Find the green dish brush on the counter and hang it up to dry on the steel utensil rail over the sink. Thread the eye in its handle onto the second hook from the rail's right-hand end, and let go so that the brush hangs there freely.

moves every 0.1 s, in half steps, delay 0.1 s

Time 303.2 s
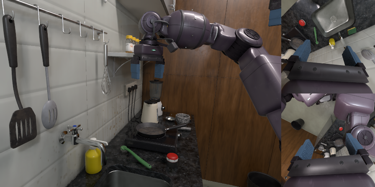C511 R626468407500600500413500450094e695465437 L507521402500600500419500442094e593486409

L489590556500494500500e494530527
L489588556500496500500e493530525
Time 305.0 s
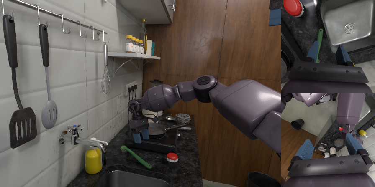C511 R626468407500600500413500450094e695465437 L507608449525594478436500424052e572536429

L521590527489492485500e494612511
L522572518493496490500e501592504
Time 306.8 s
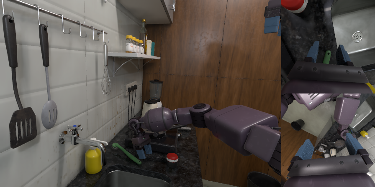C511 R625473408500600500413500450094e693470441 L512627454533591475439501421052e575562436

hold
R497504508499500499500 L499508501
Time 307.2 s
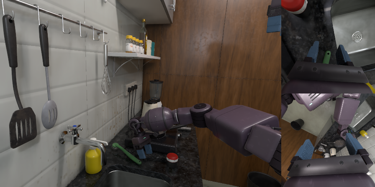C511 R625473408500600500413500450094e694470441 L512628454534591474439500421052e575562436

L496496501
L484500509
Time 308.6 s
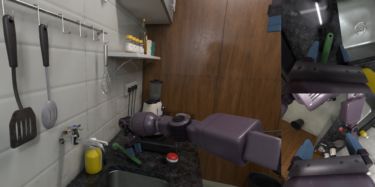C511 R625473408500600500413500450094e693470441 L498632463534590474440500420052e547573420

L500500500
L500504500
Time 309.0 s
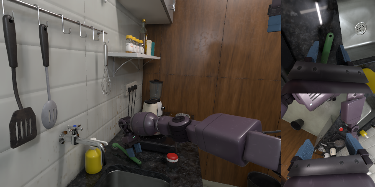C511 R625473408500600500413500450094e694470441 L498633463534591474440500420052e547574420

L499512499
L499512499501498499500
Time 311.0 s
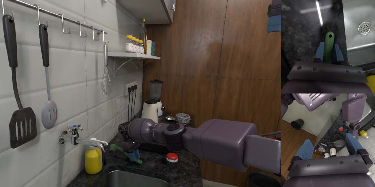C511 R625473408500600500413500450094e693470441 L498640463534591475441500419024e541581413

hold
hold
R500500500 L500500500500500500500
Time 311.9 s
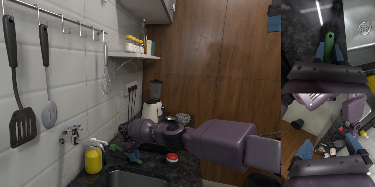C511 R625473408500600500413500450094e693470441 L498639463535590475441501419024e544579416

L518438500
L526436493
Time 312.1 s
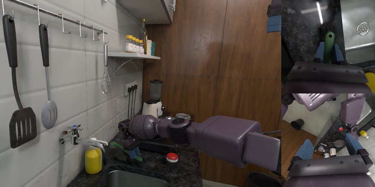C511 R626473408500600500413500450094e693470441 L499633463535591476441501419024e551573423

L534434490
L550432487
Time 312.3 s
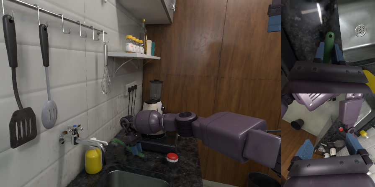C511 R625473408500600500413500450094e693470441 L502626462535591476441501419024e560568429

L566432484e602442548
L555450486
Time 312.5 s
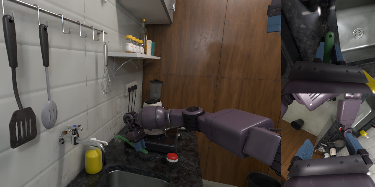C511 R625473408500600500413500450094e693470441 L509619460535591476441501419024e570562434

L526478493
L503500497
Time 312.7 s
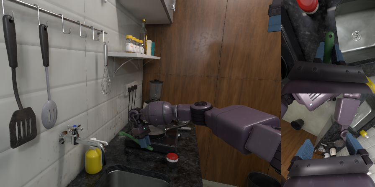C511 R626473407500600500413500450094e693470441 L513616459534591476441501419024e575560436

L497502500
hold
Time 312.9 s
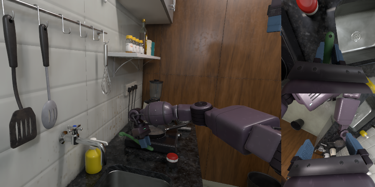C511 R625473408500600500413500450094e693470441 L512617459535590475441501419024e574560436

hold
L500498500
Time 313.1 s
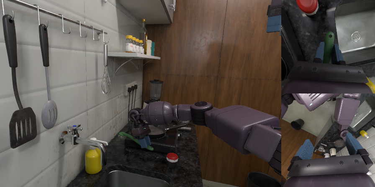C511 R626473408500600500413500450094e694470441 L513616459535591475441501419024e575560436

hold
Le497492500
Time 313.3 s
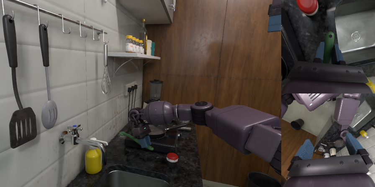C511 R625473408500600500413500450094e693470441 L512617459535591475441501419024e575560436

Le496476498
Le490464495
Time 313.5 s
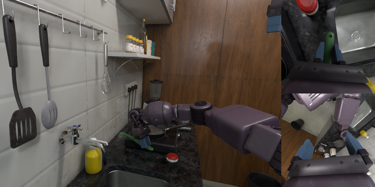C511 R625473408500600500413500450094e693470441 L512617459535591475441500419024e574558436

Le489462494
Le486462494
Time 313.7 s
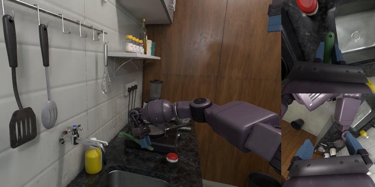C511 R625473407500600500413500450094e694470441 L512616459535591476441501419024e573554435

Le485462492
Le483462491
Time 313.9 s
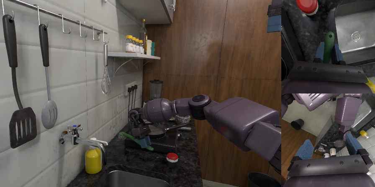C511 R625473408500600500413500450094e693470441 L512617459535590475441501419024e571550434

Le482464489
Le482470486
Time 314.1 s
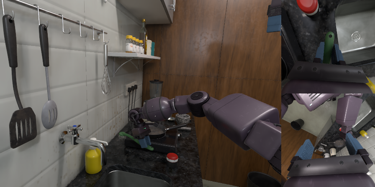C511 R625473408500600500413500450094e693470441 L512616459535591475441501419024e569546433

L502492490
L503480473
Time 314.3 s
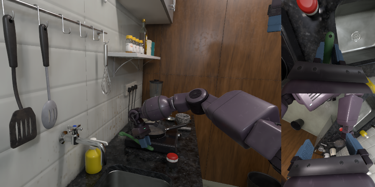C511 R625473408500600500413500450094e694470441 L512616458535591475441501419024e568543432

L507464454
L509450438e526432496
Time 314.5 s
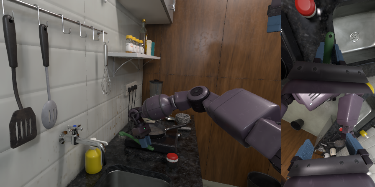C511 R625473408500600500413500450094e693470441 L513613454535591476441501419024e571539432

L509444427e526426490
L508442423e526432487
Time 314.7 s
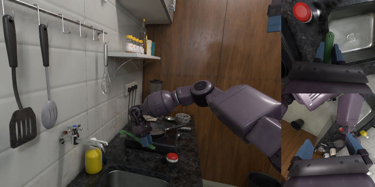C511 R625473408500600500413500450094e693470441 L514607446535591476441501419024e573531431

L508446431e523444487
L506456444e518458490
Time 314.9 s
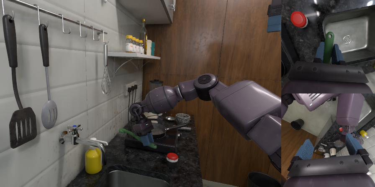C511 R625473408500600500413500450094e693470441 L515601439535591476441501419024e576525430

L502470460
L501482475
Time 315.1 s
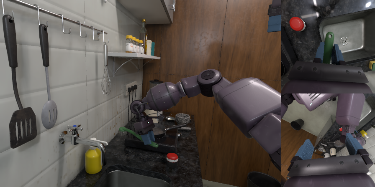C511 R625473408500600500413500450094e693470441 L515598434535591476441501419024e577522429

L502488487e511500503
Le507506505
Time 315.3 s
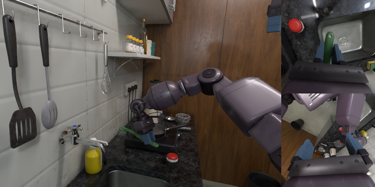C511 R625473408500600500413500450094e693470441 L516597433535591476441501419024e578521429

hold
hold
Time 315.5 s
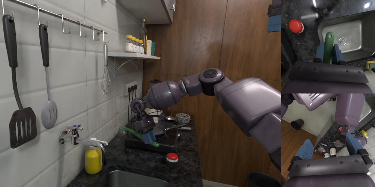C511 R626473408500600500413500450094e694470441 L516596432535591476441501419024e579522429

hold
hold
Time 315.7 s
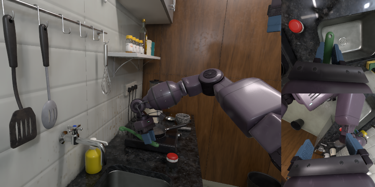C511 R625473408500600500413500450094e693470441 L516597433535590476441501419024e579522429

R503498497 L500496500
R503490494 L500488497501500501500e500486492
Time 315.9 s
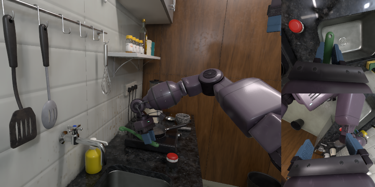C511 R626473408500600500413500450094e694470441 L516596433535591476441501419024e579522429

R505480490501500501500e506482486 L500474497e497468479
R506466489e511468477 L501460499503500503500e497458470
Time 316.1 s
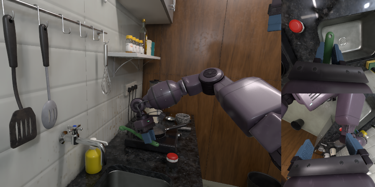C511 R626471407500600500413500450094e694468439 L516594432534591476441501419024e578519427

R508456488e513458472 L503452497e500460470
R503448494501500501500e510454469 L501446499e502462469
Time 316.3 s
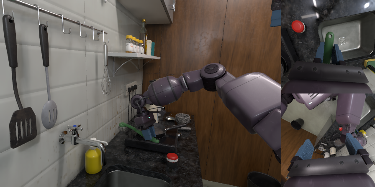C511 R627466405499600501413500450094e696464436 L516588432533591477441501419024e579514424

R499450501e507456472 L500450500e503470476
R497456503e507458475 L499456501e502476482
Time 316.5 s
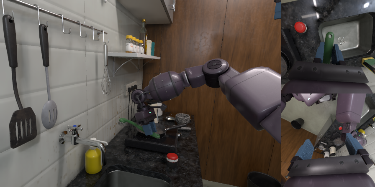C511 R627460405498600501413499450094e697459433 L516582432533591477441501419024e579510421

R498460504e507458478 L499460501e501478483
R500458503e507458478 L500460500e501476483
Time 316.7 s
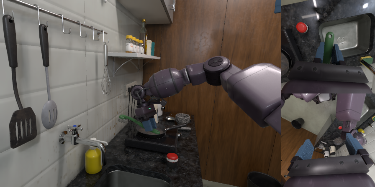C511 R627456405499600501413499450094e697455430 L516578432534591476441501419024e579508419

R499460501e505460482 L500462500e501480486
R497462503499500499500e504460483 L500462500e503484489
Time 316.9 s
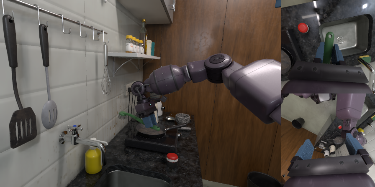C511 R627451405498600501413499450094e698450428 L516574432534591477441501419024e579506418

R497464506e503460489 L499464501e502484490
R498460504e502460490 L500464503e500482492
